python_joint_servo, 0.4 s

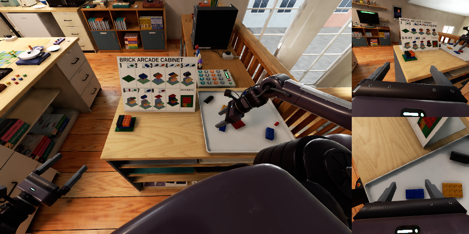R joints 105 112 -117 112 -59 7 -128, 368 -447 68, 36 29 -89, 62 -78 0, 78. L joints 70 86 -117 117 21 23 -118, 461 199 130, 60 -78 -19, -79 -61 0, 110. Torso joints 767. Base. Head -31 51. Camera 118 -39 612, 54 -32 -78, -51 -86 0
right.servo_j([1.840, 1.947, -2.042, 1.950, -1.025, 0.128, -2.235])
right.gripper.move(0.078)
left.servo_j([1.229, 1.508, -2.048, 2.045, 0.371, 0.394, -2.060])
left.gripper.move(0.110)
torso.move(0.767)
base.move(0.000, 0.000, 0.000)
head.move(-0.534, 0.892)

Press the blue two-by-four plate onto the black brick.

right.servo_j([1.816, 1.994, -2.059, 1.893, -0.999, 0.144, -2.315])
left.servo_j([1.228, 1.507, -2.048, 2.044, 0.371, 0.394, -2.059])
head.move(-0.532, 0.892)
